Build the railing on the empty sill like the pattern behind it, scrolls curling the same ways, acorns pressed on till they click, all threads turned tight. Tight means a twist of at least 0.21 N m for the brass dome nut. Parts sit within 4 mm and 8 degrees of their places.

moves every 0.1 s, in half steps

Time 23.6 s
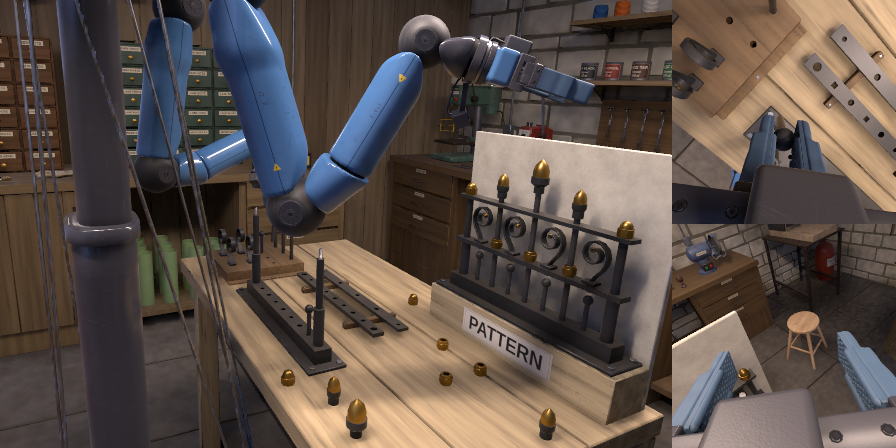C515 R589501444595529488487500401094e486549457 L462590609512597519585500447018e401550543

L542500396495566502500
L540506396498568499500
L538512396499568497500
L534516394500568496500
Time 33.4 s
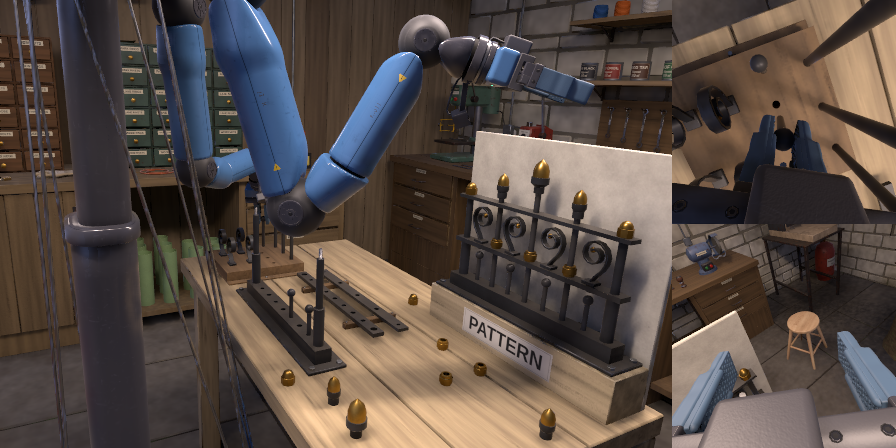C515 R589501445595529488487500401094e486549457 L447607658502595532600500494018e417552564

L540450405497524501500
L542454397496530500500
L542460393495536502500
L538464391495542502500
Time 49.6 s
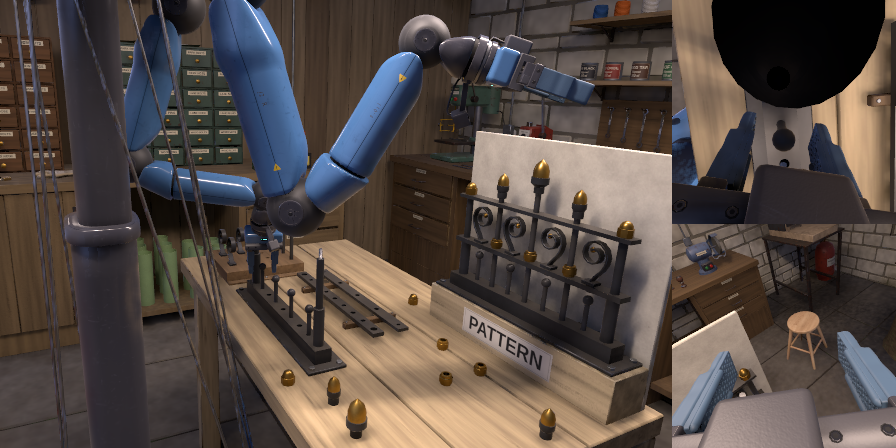C515 R589501444595529488487500401094e486549457 L455622582492595532598501522050e383546552

L502454501
L507442499500514500500
L514446499500534500500
L525462500500546500500
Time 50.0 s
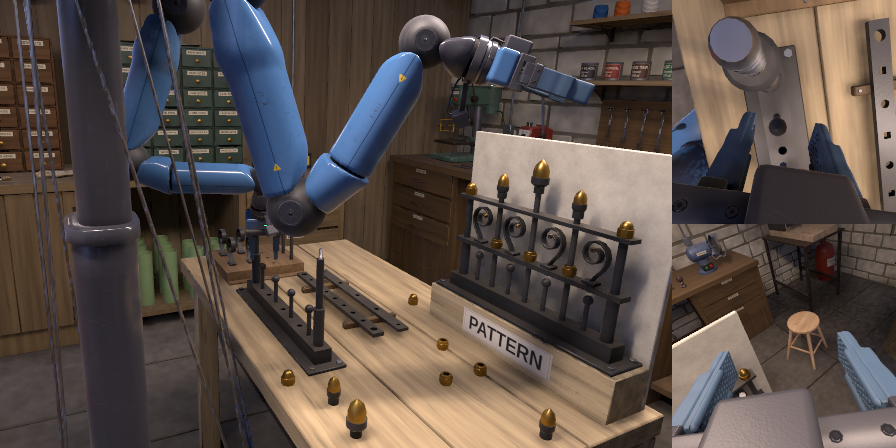C515 R589501444595529488487500401094e486549457 L457611582497595532600500510050e380545552

L535480498500550500500
L544492499501556498500
L549500497501562498500
L548506494500566500500
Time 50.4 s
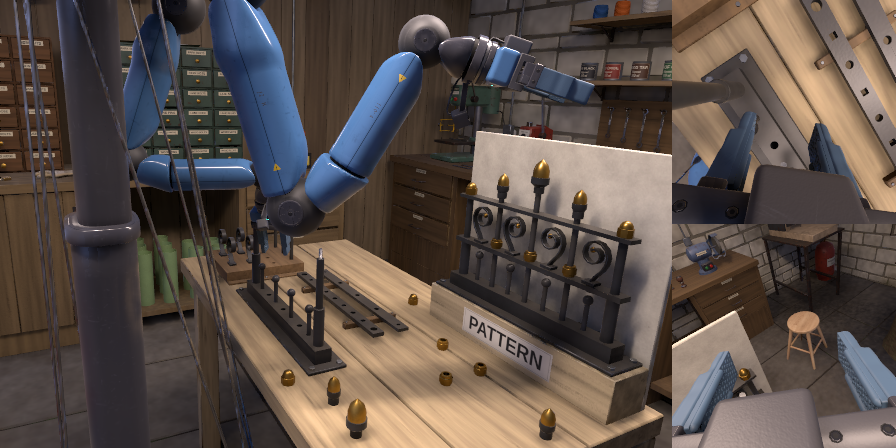C515 R589501444595529488487500401094e486549457 L466609582511594531595500468050e381546552

L546508495500566500500
L544508494500566500500
L542506493501568498500
L542506493501568498500
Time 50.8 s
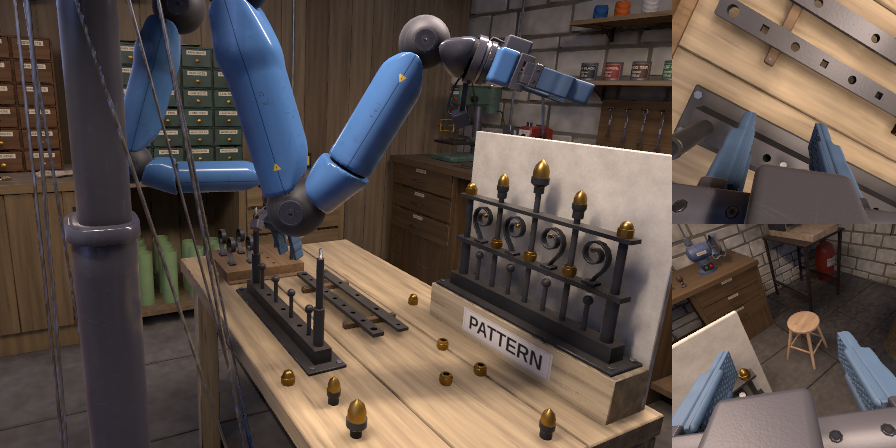C515 R589501444595529488487500401094e486549457 L476610581525594522567500426050e384547550

L540508492500566500500
L539508491500568500500
L538506493501568498500
L538506493501568498500
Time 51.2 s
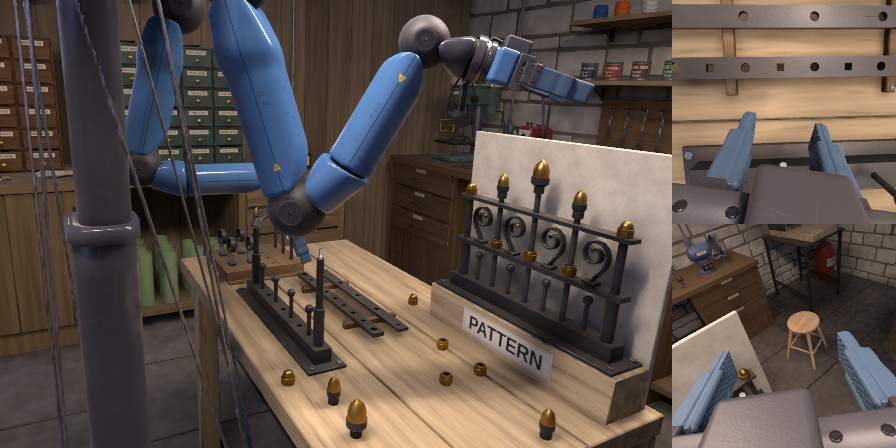C515 R589501444595529488487500401094e486549457 L485612579533594507522500402050e390549548

L536506492500568500500
L536506492500566500500
L539506491500566500500
L539508491500568500500
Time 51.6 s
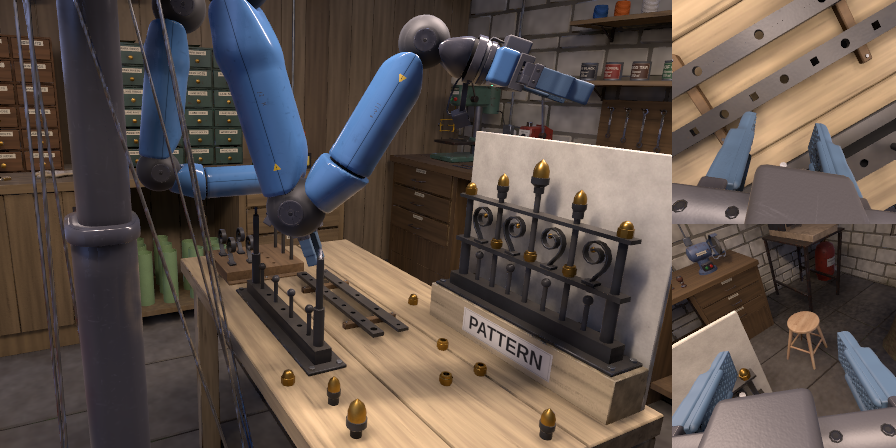C515 R589501444595529488487500401094e486549457 L492613578533594492478500402050e401551551

L539508491500568500500
L538514493500566500500
L538520493500564500500
L531530494501560498500
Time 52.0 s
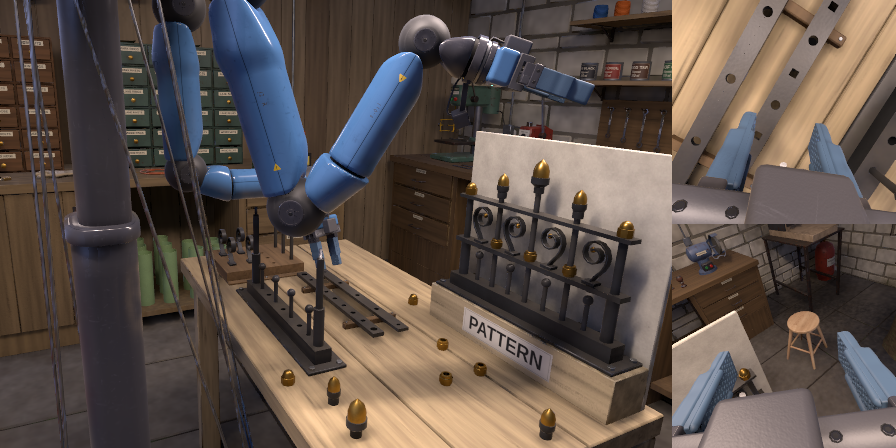C515 R589501444595529488487500401094e486549457 L502617576523594475429500430050e416552557

L521544495501556498500
L510550499500540500500
L503548499500518500500
L500534500
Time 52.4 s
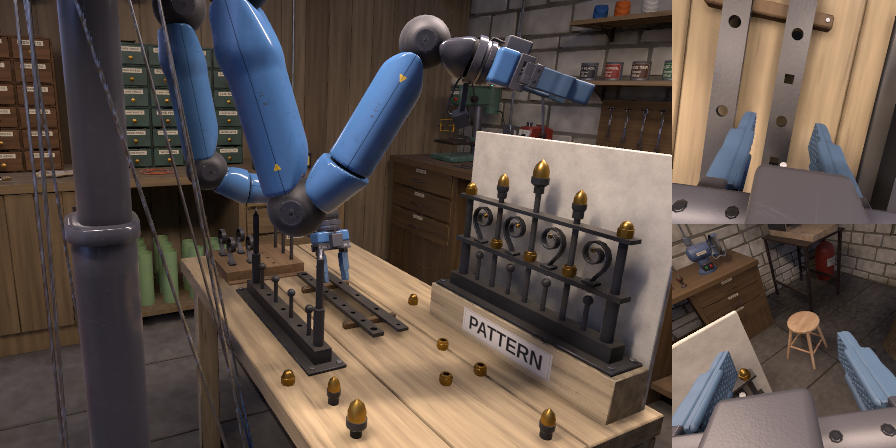C515 R589501444595529488487500401094e486549457 L505627575516594469411500454050e425551562

L498514499
hold
hold
L500504500
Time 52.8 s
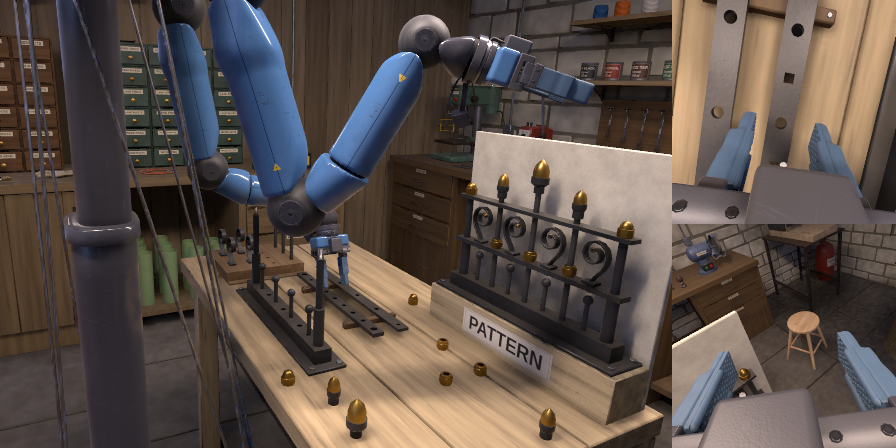C515 R589501444595529488487500401094e486549457 L505629575516594470411500454050e425551562

L503520499
L503536499
L501544498
L501542498
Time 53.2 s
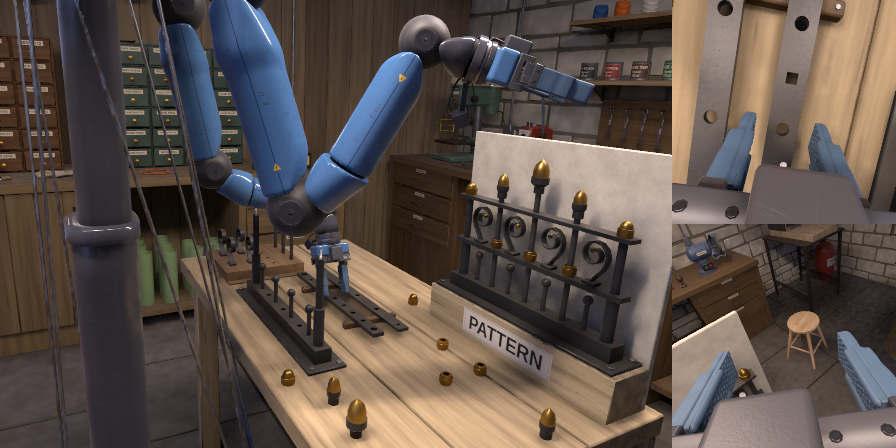C515 R589501444595529488487500401094e486549457 L505636575516594470411500454050e428551563

L501534498
L501524498
L499512497
L498504499
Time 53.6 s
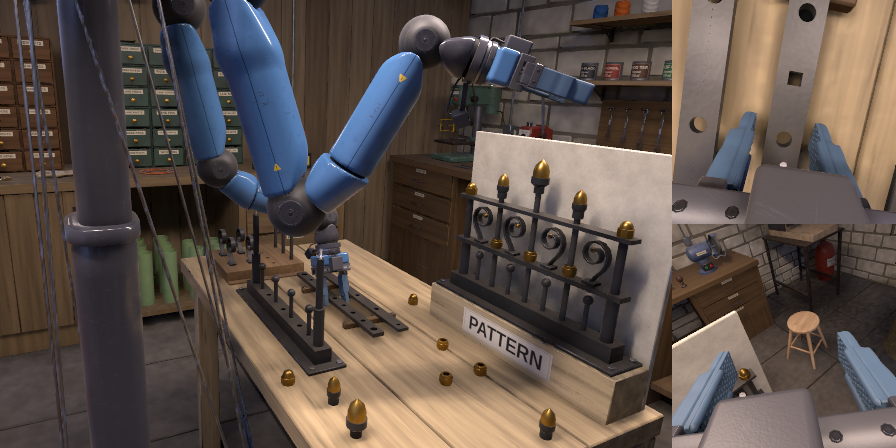C515 R589501444595529488487500401094e486549457 L505642575516594470411500454050e431550564

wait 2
L500498500500500500460
L500500500500500500460
L500500500500500500460
hold
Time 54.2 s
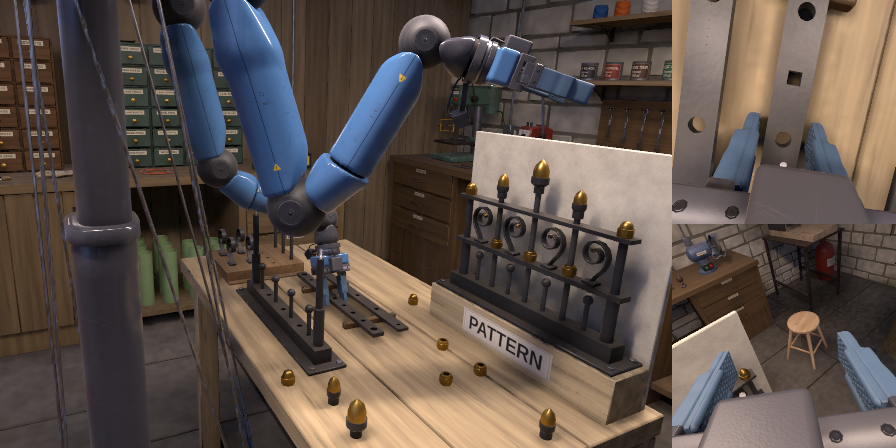C515 R589501444595529488487500401094e486549457 L505642575516594470411500454043e431550564

L500498500500500500464
hold
L500494500
L498468499
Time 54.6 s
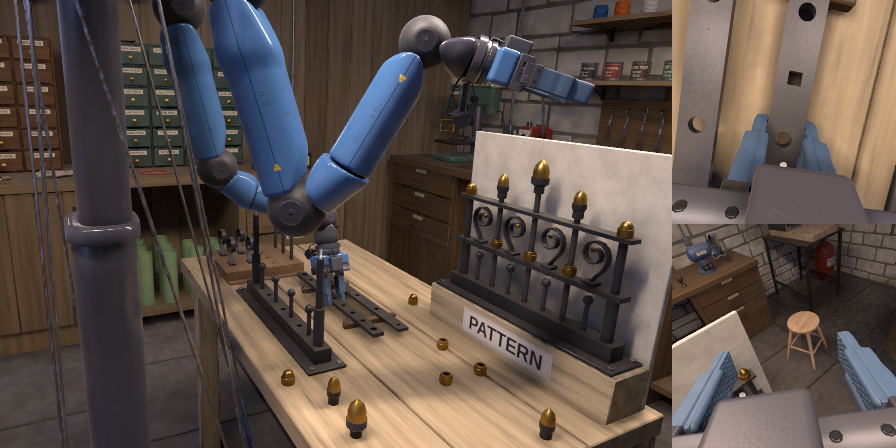C515 R589501444595529488487500401094e486549457 L505641575516594470411500454030e430550564

L496434498
L488404493
L475384484
L467378473500500500500
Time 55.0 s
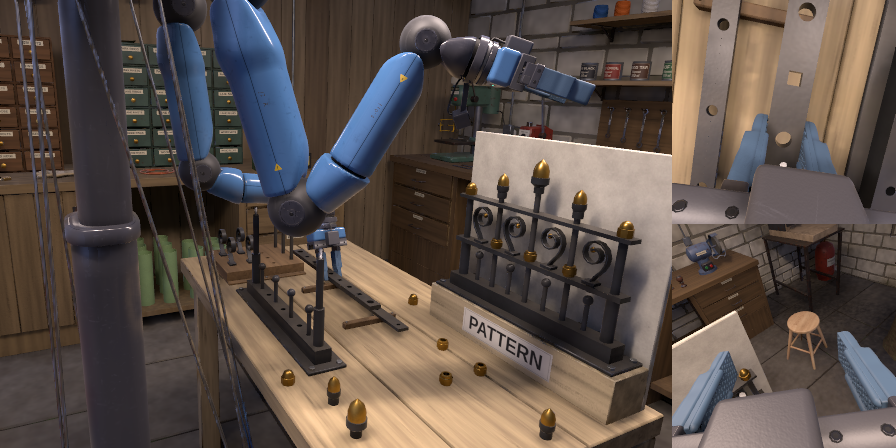C515 R589501445595529488487500401094e486549457 L501620572516594471411500453030e421552560

L464384465
L462390457
L458396452
L448400449
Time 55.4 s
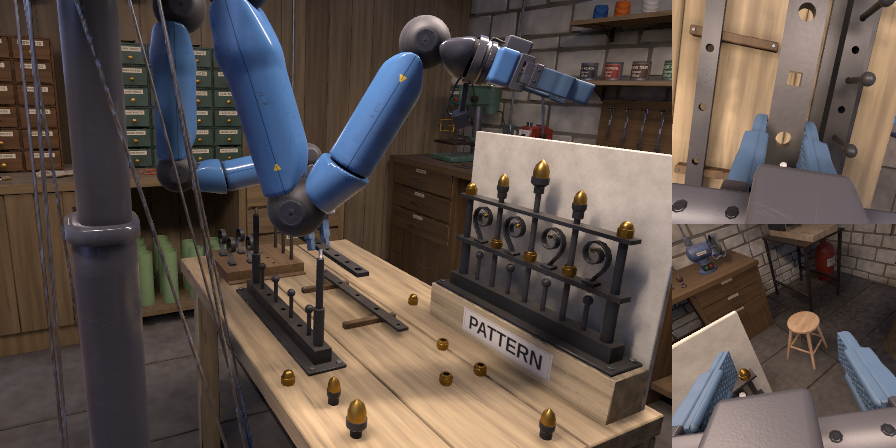C515 R589501444595529488487500401094e486549457 L492598563515595471412500453030e409552555

L440404447
L434410446
L434416446496502498500
L440434452
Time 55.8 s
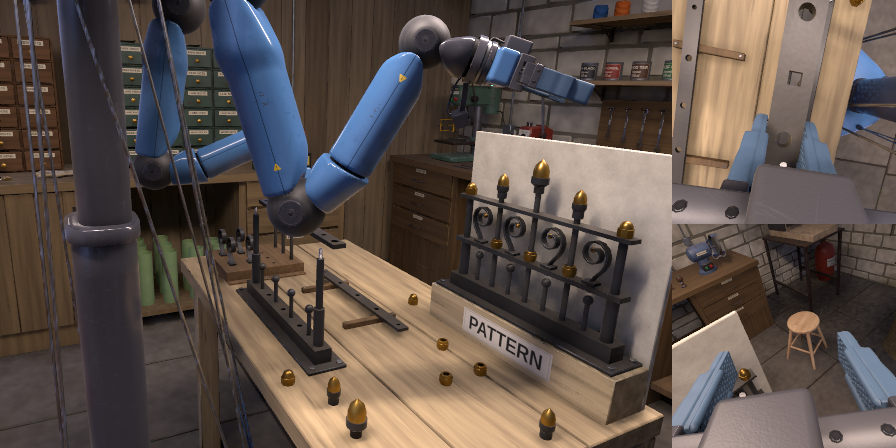C515 R589501444595529488487500401094e486549457 L478580551516594470412500453030e396550553

L451456460
L471492478
L489518492
L499516497
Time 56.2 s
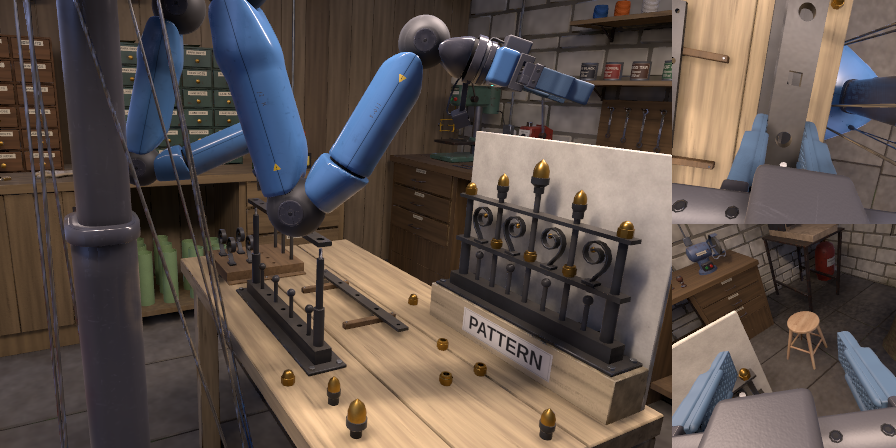C515 R589501444595529488487500401094e486549457 L473580547516594470411500454030e389548552

L500502500
hold
hold
hold
